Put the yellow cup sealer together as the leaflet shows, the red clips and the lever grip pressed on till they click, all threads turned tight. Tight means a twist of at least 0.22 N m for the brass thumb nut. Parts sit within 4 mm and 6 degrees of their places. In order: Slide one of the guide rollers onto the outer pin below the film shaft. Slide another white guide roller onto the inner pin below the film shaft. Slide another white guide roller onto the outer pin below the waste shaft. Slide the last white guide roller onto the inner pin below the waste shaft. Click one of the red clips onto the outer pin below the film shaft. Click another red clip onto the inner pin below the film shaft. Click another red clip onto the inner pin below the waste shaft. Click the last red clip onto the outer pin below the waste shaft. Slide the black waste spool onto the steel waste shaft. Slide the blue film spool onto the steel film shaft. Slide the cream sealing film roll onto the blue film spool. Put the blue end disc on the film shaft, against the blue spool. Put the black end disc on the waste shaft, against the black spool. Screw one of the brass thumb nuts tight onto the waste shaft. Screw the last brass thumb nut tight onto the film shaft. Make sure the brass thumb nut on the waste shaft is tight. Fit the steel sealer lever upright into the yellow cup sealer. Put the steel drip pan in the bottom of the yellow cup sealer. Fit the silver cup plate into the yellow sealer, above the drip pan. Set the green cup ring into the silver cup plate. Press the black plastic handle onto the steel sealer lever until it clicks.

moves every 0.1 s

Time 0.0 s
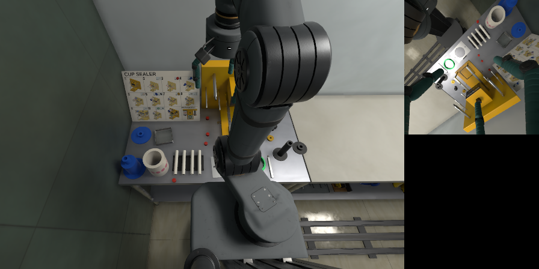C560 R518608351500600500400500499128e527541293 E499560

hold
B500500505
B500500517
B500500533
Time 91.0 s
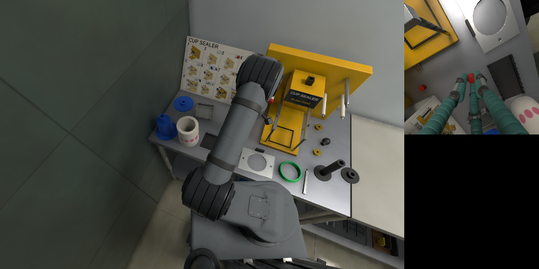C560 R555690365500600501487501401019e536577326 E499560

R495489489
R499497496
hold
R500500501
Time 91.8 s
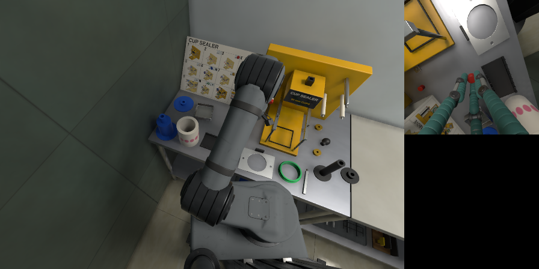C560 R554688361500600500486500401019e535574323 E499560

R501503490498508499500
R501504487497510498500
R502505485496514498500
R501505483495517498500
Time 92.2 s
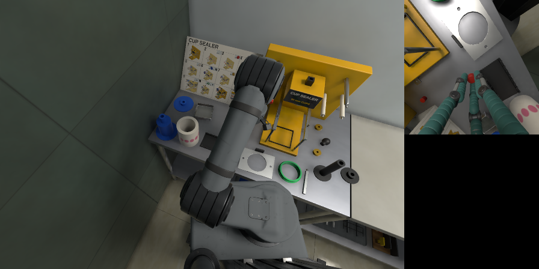C560 R555689356502600496470496405019e535574322 E499560

R499505480494519498500
R497504479493523497500e500499506
R495503477491529498500e503499509
R492501477487537499500e507501515
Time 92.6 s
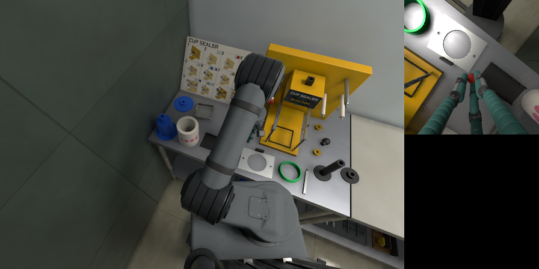C560 R554691347502599484438489422019e535574324 E499560

R489498479484544501500e514504520
R488494485483548504500e525506524
R488490493483549508500
R490487500484550512500
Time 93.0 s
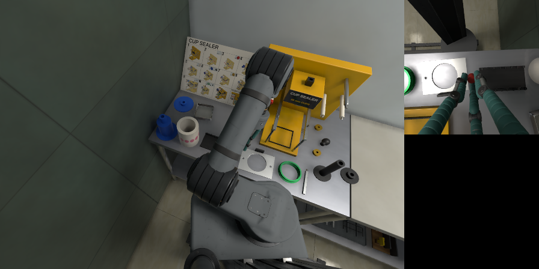C560 R549689340479592466405472484019e545577333 E499560

R494482508486552516500
R499477516489558521500
R509471525493566526500
R525466532499571530500
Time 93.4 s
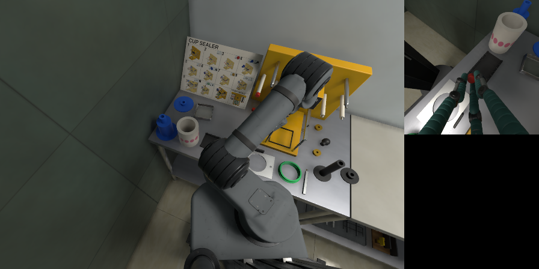C560 R548679346432573491440452564019e570580329 E499560

R540463532506569529500e566501444
R551465527512562524500
R559468521514556518500
R566471512516551514500
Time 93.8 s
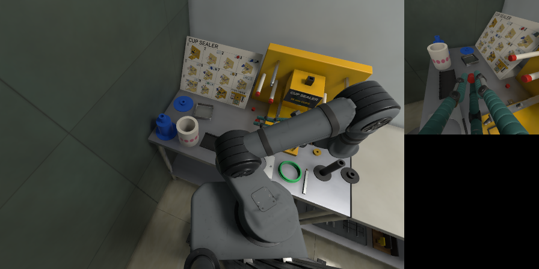C560 R569664358438541567532436570019e590580305 E499560

R572473502517548509500
R577475492516545506500
R578477481515542503500
R576480472514539500500
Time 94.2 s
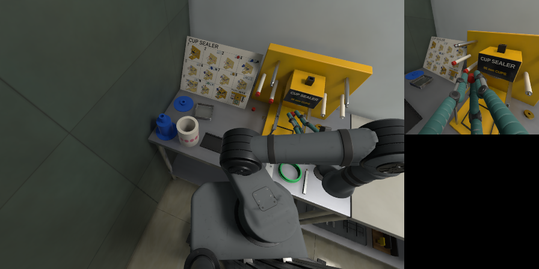C560 R602652355494516599570430516019e594584284 E499560

R568485466512534499500e506512468
R554489467509527498500
R538494473506519498500
R521497482503511499500
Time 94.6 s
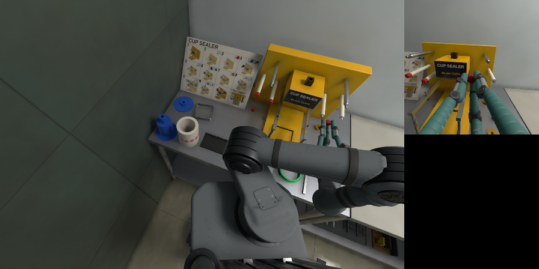C560 R626648341534501594567429477019e596589273 E499560

R508498492501505499500
hold
R500500501
hold
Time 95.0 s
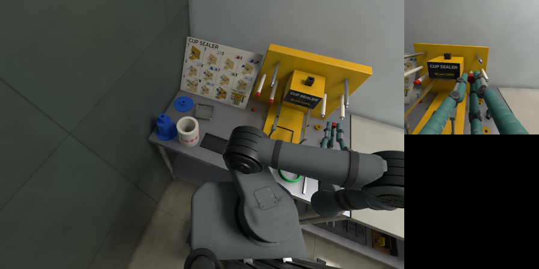C560 R628648339539500592565429473019e596589272 E499560

hold
R502506505
R505516512
R508527519
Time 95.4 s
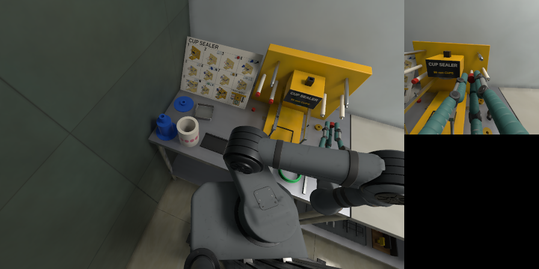C560 R630652342538500592565429473019e598592274 E499560

R510534524
R510537527
R511537527e529536522
R510529525
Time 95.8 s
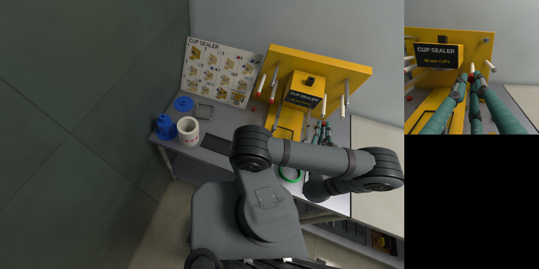C560 R635668354538499592565429472019e608608283 E499560

R511516522499501501500
R507505518
R503500512
R502500506
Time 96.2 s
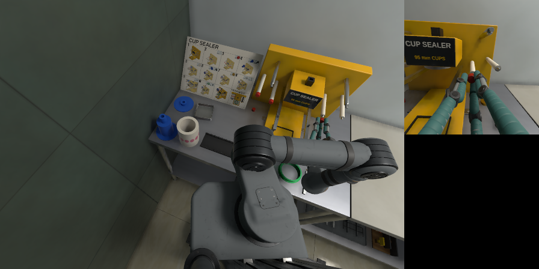C560 R637670361539500592565429473019e610612291 E499560

hold
hold
hold
R500500501
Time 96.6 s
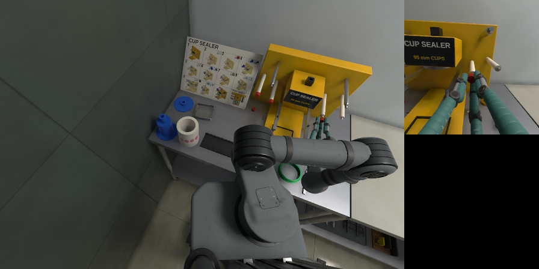C560 R637670361539500592565429473019e610612292 E499560

R503501505500499500500
R505502508501498500500
R506501509
R504500508
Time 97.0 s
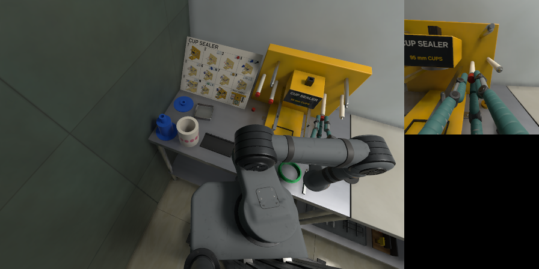C560 R639671364537499593566430473020e611613295 E499560

R502500505
hold
hold
R501500500
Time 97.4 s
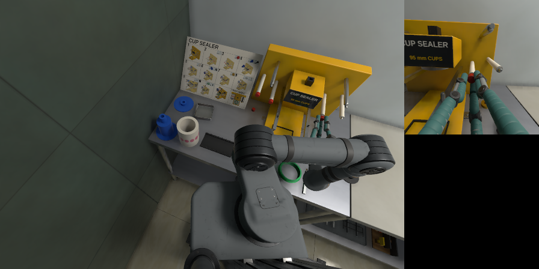C560 R639671364537499593566430473019e611613295 E499560

R499500497
R498500496
hold
hold
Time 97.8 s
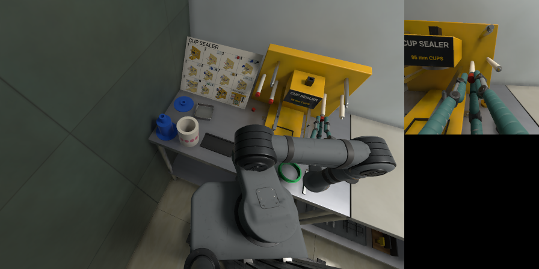C560 R638671363537499593566429473019e611613294 E499560

hold
R502500502499499500500
R503499503
R503500505500499500500
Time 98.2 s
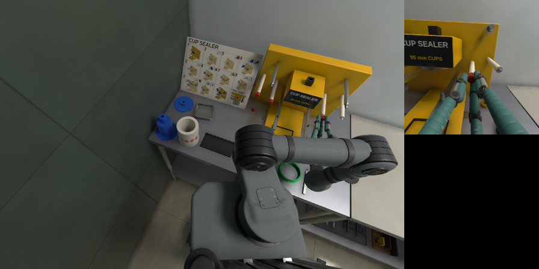C560 R639670364536500593566429474019e612612294 E499560

R502500505
R501500504
hold
hold
hold
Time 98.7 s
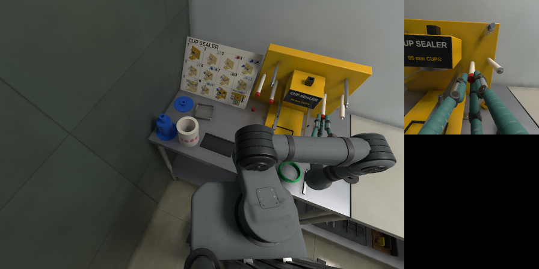C560 R640670365536500593566429474019e612612295 E499560

R501500503
R502500507
R503501509
R504501511
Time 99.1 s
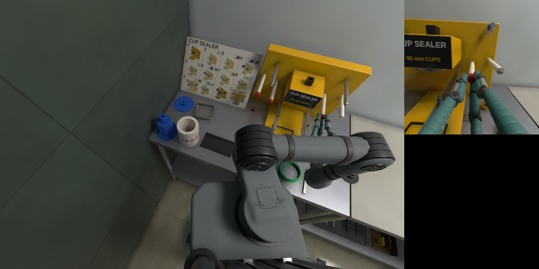C560 R641670367536500593566429474019e612612298 E499560

hold
hold
R502501506
R500500502
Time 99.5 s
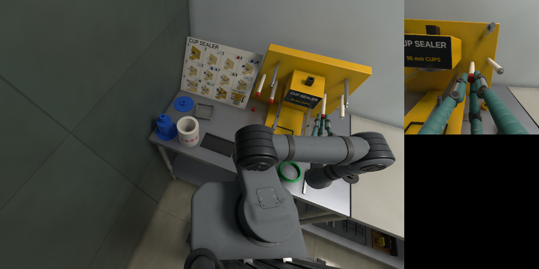C560 R640670366536500593566429474019e612612297 E499560

R499501500
R499501499
hold
hold
R499501499499500500512
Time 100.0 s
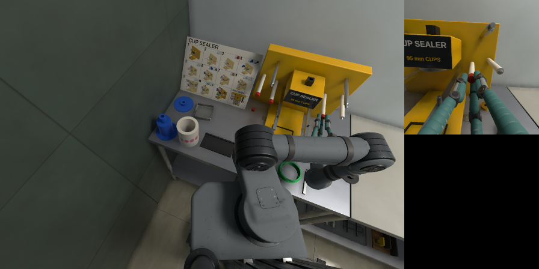C560 R640670365536499593566429474019e612612296 E499560

hold
hold
hold
hold
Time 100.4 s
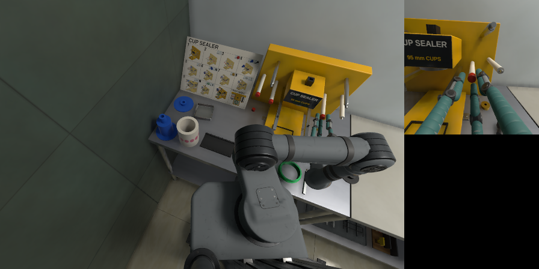C560 R640671365536500593566429474032e612612296 E499560

hold
R496499492
R491497478
R487488468501500500509
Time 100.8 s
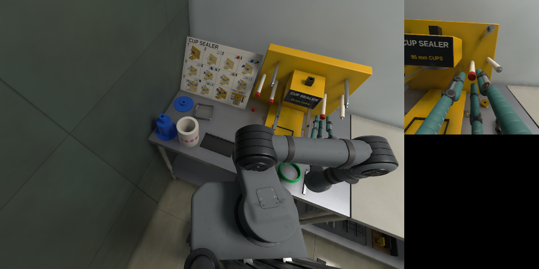C560 R638670361536500593566429475032e611611291 E499560

R486474464
R486464466500499500500
R487460469
R490464474
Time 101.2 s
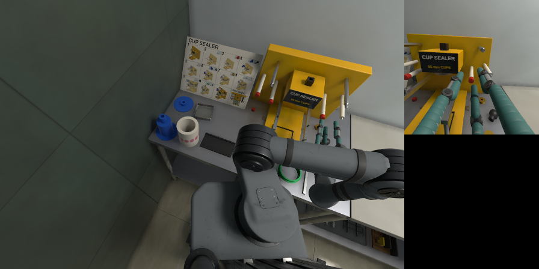C560 R632657346537501593566429475041e606598277 E499560

R492471479
R495482488
R498492495
hold
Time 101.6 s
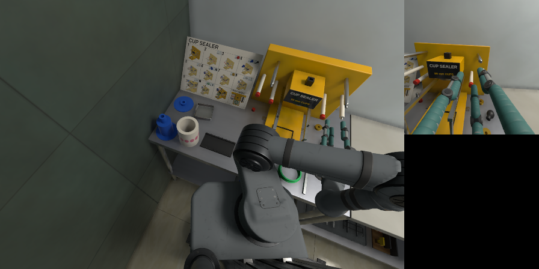C560 R630648340536501593566429475041e602589271 E499560

hold
hold
B500501504
B501503515
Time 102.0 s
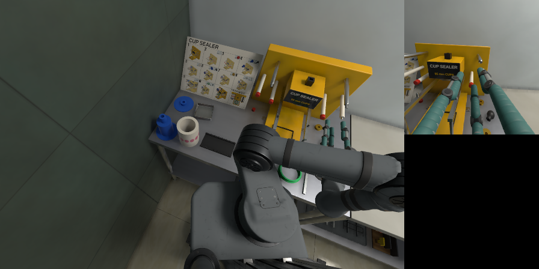C560 R630648340536500593566429475041e602590271 E499560

B503506532
B505509547
B506511558
B506513566
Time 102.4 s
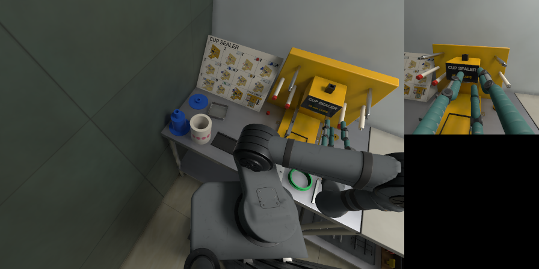C560 R630648340536500593566429475041e602590271 E499560

B507513569
B508511565
B508510558
B507508547
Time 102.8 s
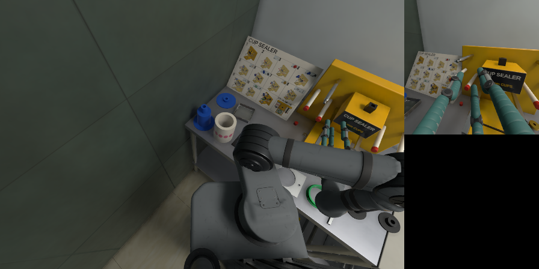C560 R630648340536500593566429475041e602590271 E499560

B505505533
B502502516
hold
hold
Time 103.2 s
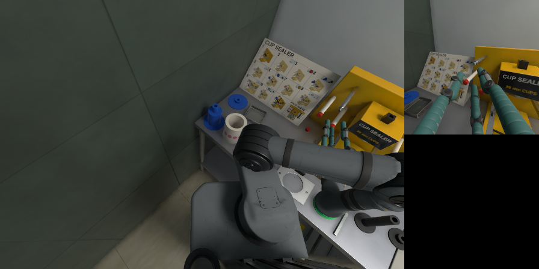C560 R630648340536500593566429474041e602590271 E499560

hold
hold
hold
E488495
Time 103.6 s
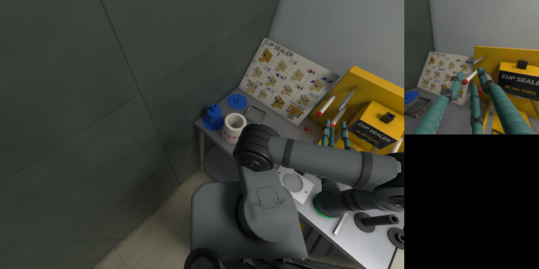C560 R630648340536500593566429475041e602590271 E499560

E462485
E430473
E407464
E403462
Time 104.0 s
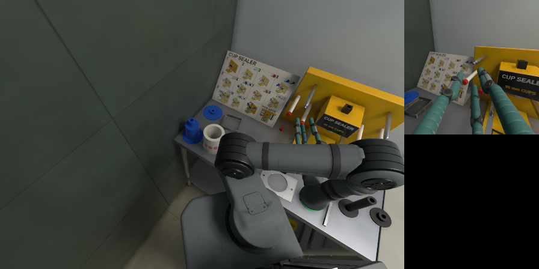C555 R600650366513500599570429491041e590592292 E485555

E420469
hold
hold
hold
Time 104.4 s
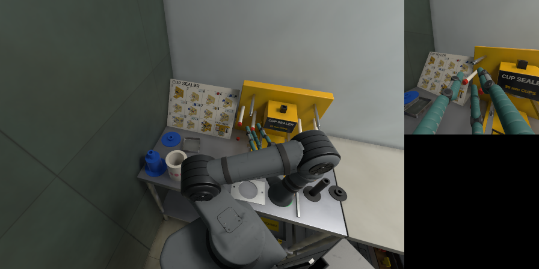C549 R560652386486500599570429510041e570594312 E470549

hold
hold
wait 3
R500500500500500501500
R500501501499500503500
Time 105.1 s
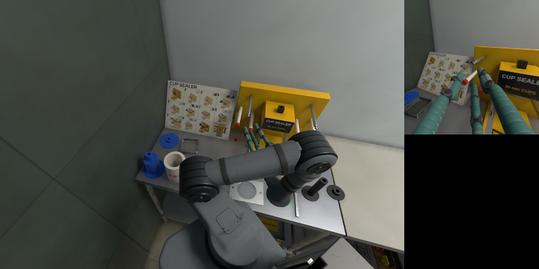C549 R559652386485500599571430511041e569594313 E469548

R500502502498500505500
R499503502497501507500
R498504503496501510500e495497502
R498504504495501513500e494497504
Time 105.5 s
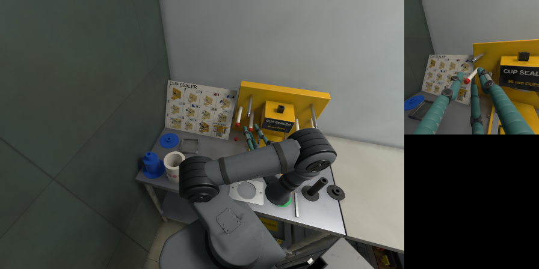C549 R558654388486503599579440513041e569593314 E469548

R498505504494501515500e495496504
R499506505494502517500e496495505
R499507505493503519500e494496505
R497508505492504522500e492496505
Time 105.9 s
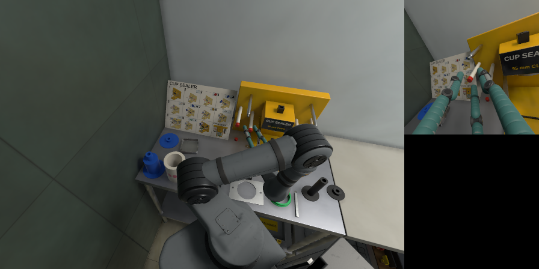C549 R558656390487509599593465515041e567591316 E469548

R497509505491504524500e492495506
R497510506491505525500e492494507
R497510506491506527500e491495507
R496511505490507528500e491492508
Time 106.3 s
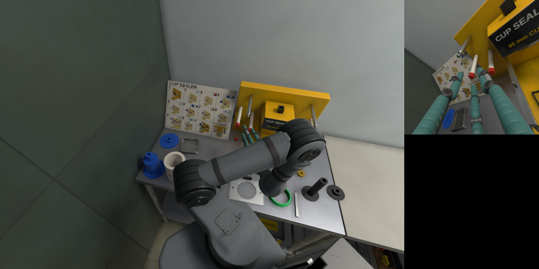C549 R556661392490518598599506509041e563590319 E469548

R497511504490509529500e492492508
R497512503490510531500e490493506
R497512503490511532500e487494506
R496512502490512532500e489492508
